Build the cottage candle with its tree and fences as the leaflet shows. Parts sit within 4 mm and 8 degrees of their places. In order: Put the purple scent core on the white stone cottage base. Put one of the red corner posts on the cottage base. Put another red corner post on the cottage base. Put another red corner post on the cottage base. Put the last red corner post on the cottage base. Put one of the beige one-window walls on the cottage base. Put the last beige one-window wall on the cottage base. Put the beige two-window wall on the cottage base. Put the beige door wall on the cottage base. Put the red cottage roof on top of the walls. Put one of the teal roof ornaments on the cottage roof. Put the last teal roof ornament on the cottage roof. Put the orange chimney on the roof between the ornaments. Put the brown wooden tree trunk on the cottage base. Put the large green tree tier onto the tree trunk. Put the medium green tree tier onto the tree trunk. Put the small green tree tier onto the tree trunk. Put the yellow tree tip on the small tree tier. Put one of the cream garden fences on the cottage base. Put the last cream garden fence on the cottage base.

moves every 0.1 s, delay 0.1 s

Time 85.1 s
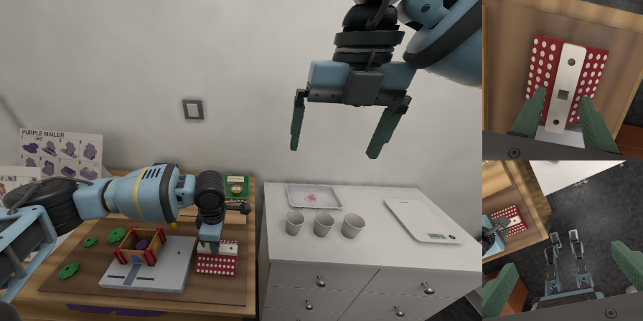C533 R535541314500600501598500480110e593523277 L482631326501600501492501400040e405572309

L500512500
L500506500
L500502500
hold
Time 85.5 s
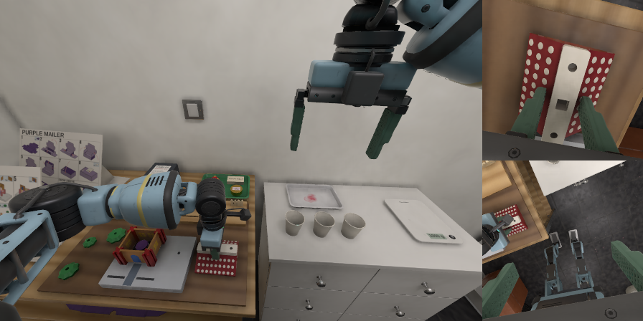C533 R535541314500600501598500480110e593523277 L482636325501600500493500400040e405575309

L500500500500500500478
hold
hold
hold
hold
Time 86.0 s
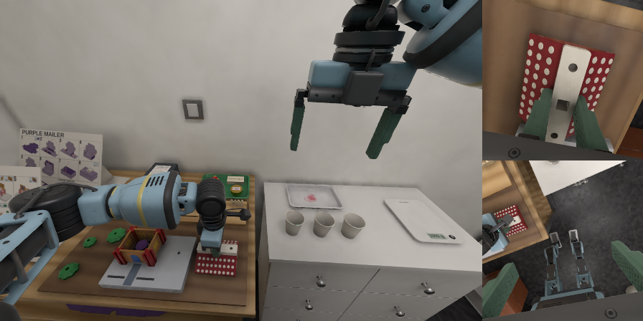C533 R535541314500600501598500480110e593523277 L482636325501600500493500400026e405575309

hold
L500500500500500500490
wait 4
L500490500
L499478500
L493463501
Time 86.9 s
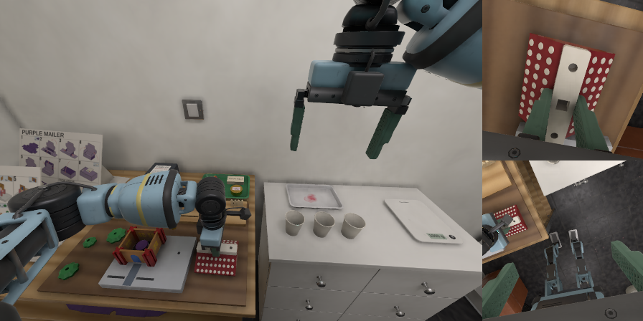C533 R535542314500600501598500480110e593523277 L482634325501600499493500400026e405574309

L484455501e483475498
L471457501
L461466501
L454478502
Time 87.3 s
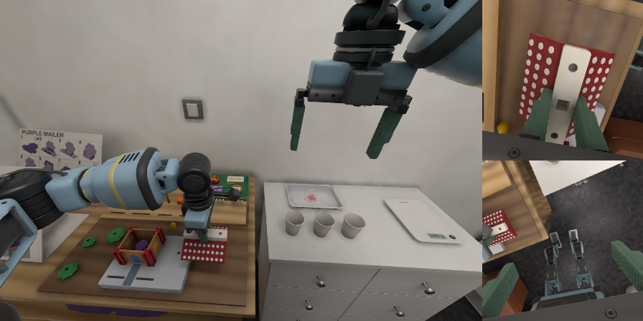C533 R535541314500600501598500480110e593523277 L470615326501600500492500400026e394564305

L450486502500499500500
L449492502
L448495502
L448498502
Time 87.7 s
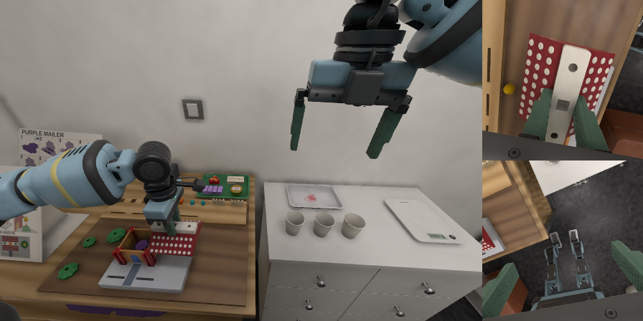C533 R535541314500600501598500480110e593523277 L448611327501600500493500400026e378561293

L448499502
L452500502
L458500502500499500500
L471502501
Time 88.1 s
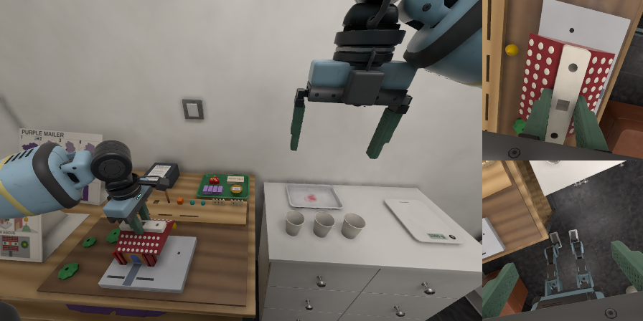C533 R535541314500600501598500480110e593523277 L430612328501600500493500400026e368560282

L483504501
L493503501
hold
hold
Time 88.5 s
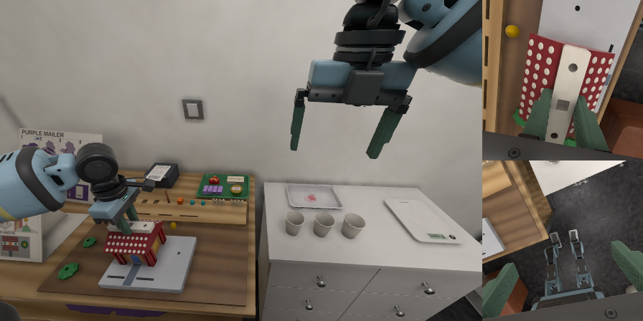C533 R535541314500600501598500480110e593523277 L423613328501600500494500400026e364560276

hold
L502503499
L502506499e501498501
L501506500
L501503501
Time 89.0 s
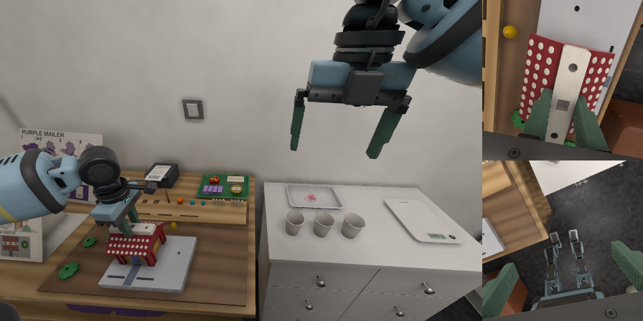C533 R535541314500600501598500480110e593523277 L423615328501600500494501400026e365559277

L500505499
L500504499
L500503499
L500502500
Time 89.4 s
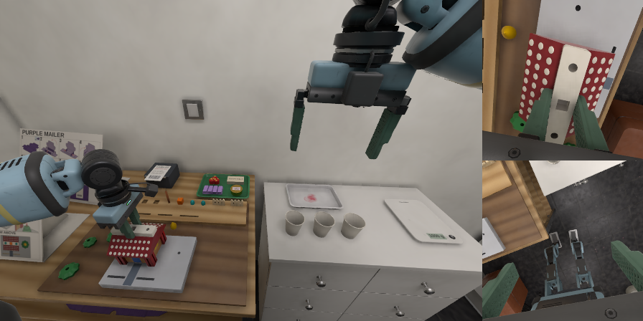C533 R535542314500600501598500480110e593523277 L423617328501600500494500400026e365560277

hold
L500500500500500500500
hold
hold
L500501500500500500514
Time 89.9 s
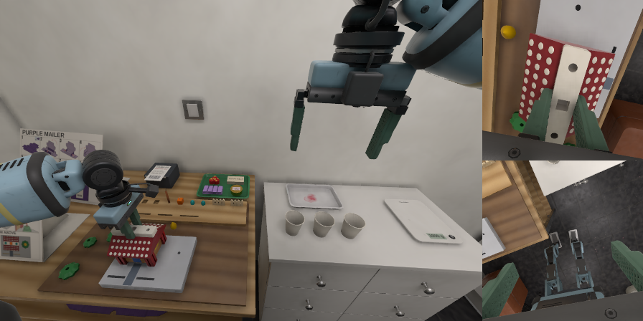C533 R535542314500600501598500480110e593523277 L423618328500600500494500400026e365560277

hold
hold
hold
L500495500
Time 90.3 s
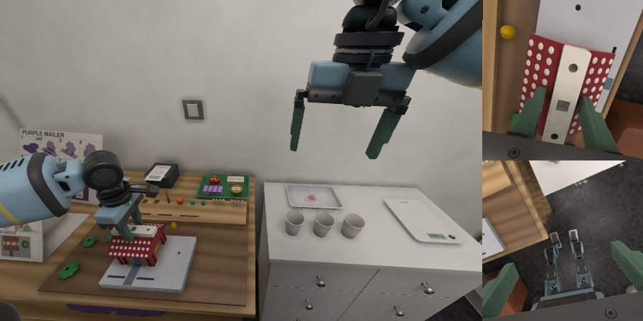C533 R535542314500600501598500480110e593523277 L423618328500600500494500400040e365560277

L500486500
L505483509
L513488525
L519497539
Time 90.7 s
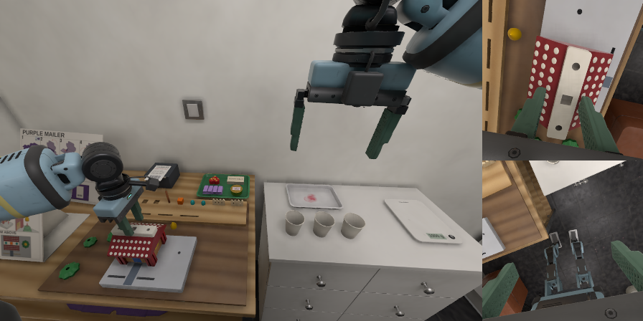C533 R535542314500600501598500480110e593523277 L425613331501600500494500400040e365560278

L521506545
L522512545e531504534
L522515544
L521516544501500500492
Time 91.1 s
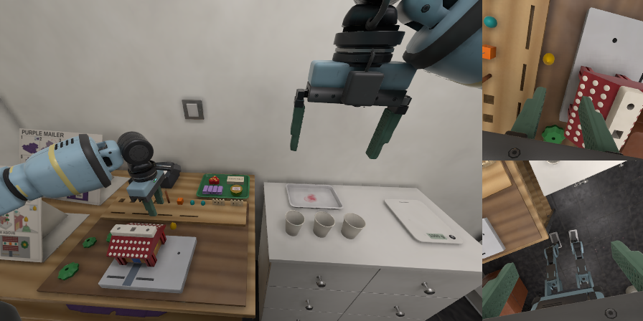C533 R535541314500600501598500480110e593523277 L434616349501600499494499400040e377561292

L521517544
L521520543
L521523542
L518525538
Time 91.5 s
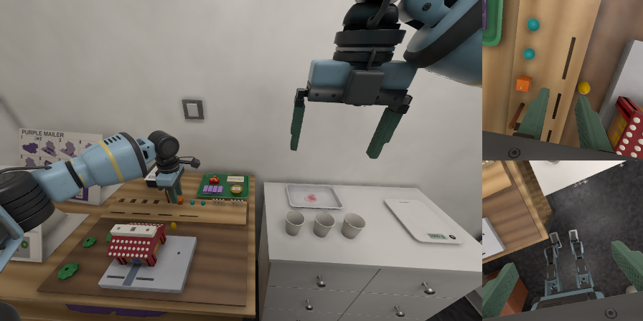C533 R535541314500600501598500480110e593523277 L443623368501600499494499400032e394565305

L515526532
L510525523
L505521512
L502513505
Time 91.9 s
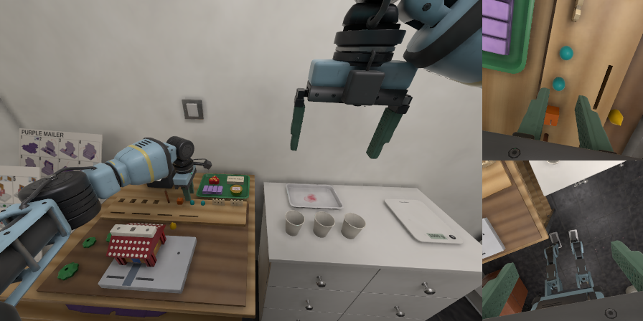C533 R535541314500600501598500480110e593523277 L449634379501600499494499400032e411570312

L500506501
hold
hold
hold
L500509501e502500499
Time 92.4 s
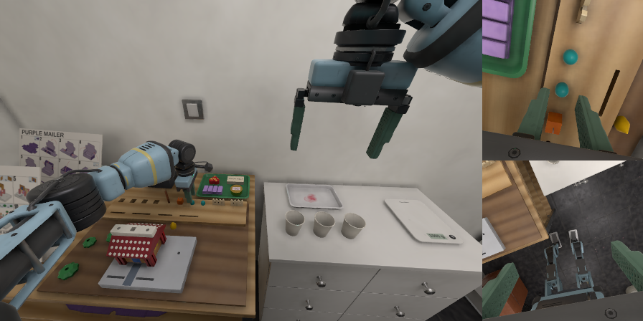C533 R535541314500600501598500480110e593523277 L449637380501600500494500400032e413571312

L500517501501501500500
L500518501
L499514500
L500507500
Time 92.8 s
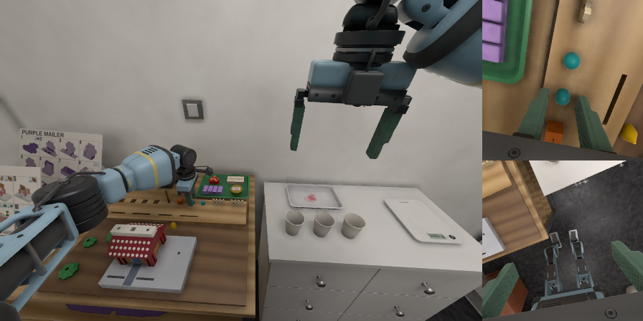C533 R535541314500600501598500480110e593523277 L449643380501600501493501400032e414574312

hold
L500500500
L500500500500500500478
hold
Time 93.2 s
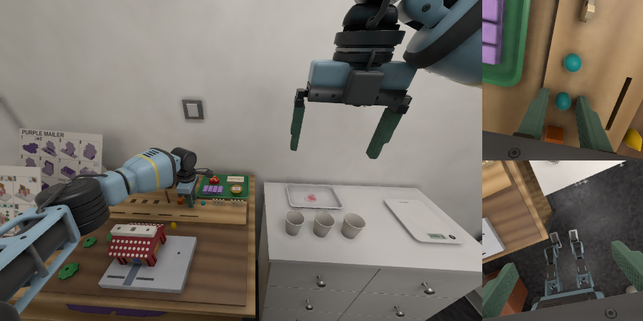C533 R535541314500600501598500480110e593523277 L449644380501600501493501400032e414574312

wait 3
L500500500500500500493
hold
hold
L500491500
L499481499
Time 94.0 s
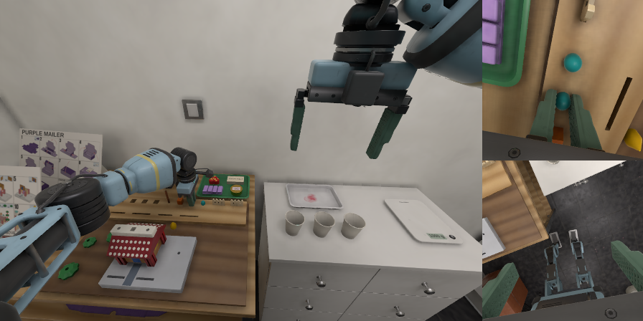C533 R535541314500600501598500480110e593523277 L449644380501600501493501400016e415574312

L495469494
L491462486
L484461478
L479467471e459484484
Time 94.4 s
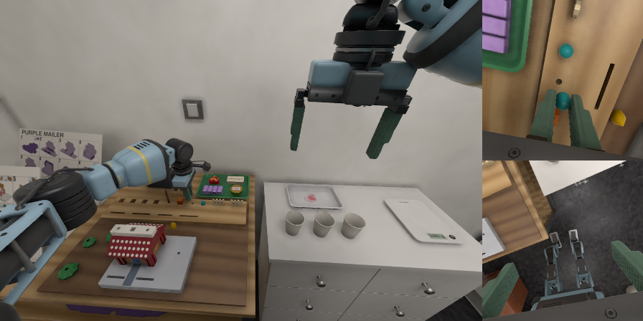C533 R535541314500600501598500480110e593523277 L446630377501600501493501400016e403567309

L476473466e457486480
L475477463e458489477
L474482461e460492474
L472482461e462491471
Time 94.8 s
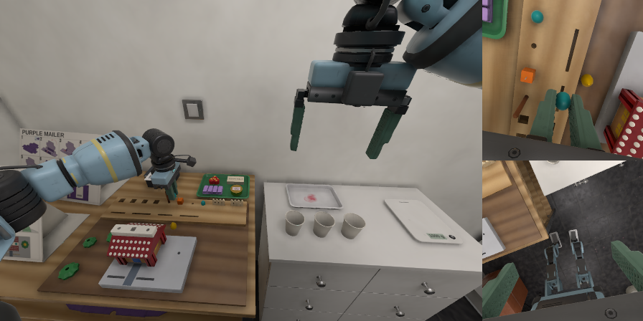C533 R535541314500600501598500480110e593523277 L436618362500600502493502400016e385562299

L472482461499500499500
L473483461
L473485460
L473486461
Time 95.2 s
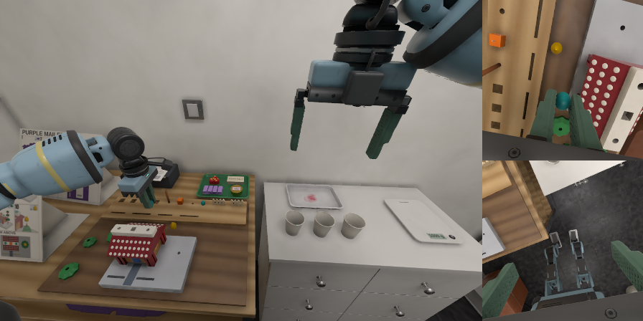C533 R535541314500600501598500480110e593523277 L426611347501600501493502400016e373560289

L474490464
L477495468
L485501479499500500500
L492506489
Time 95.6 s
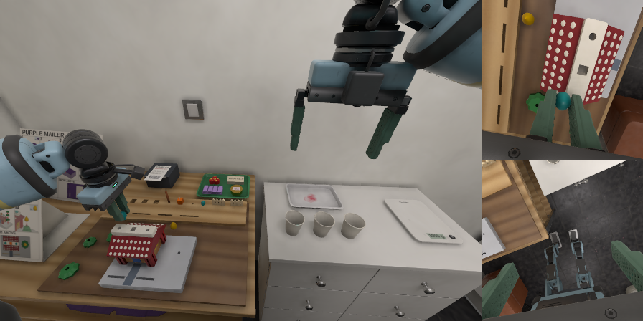C533 R535541314500600501598500480110e593523277 L415607332501600501493501400016e363557273

L498506496
L499503499
hold
hold
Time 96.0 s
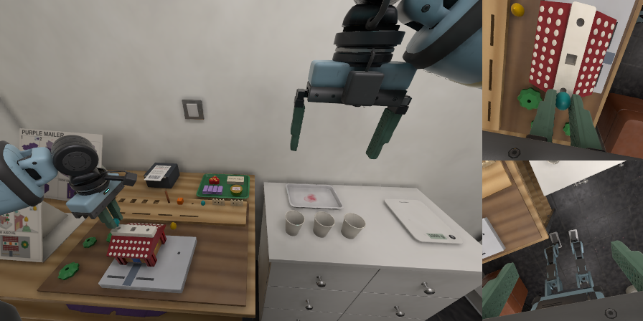C533 R535541314500600501598500480110e593523277 L413609329501600500493501400016e361557270

L501503500
L501505500
L501506500500500501500
L500505500
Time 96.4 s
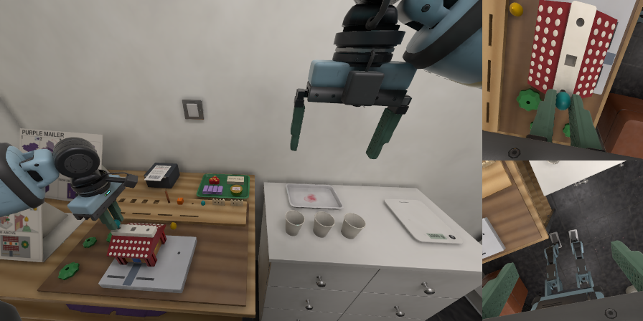C533 R535541314500600501598500480110e593523277 L413610329500600500493500400016e361558270

L500506500
L500506500
L500507499
L500507500
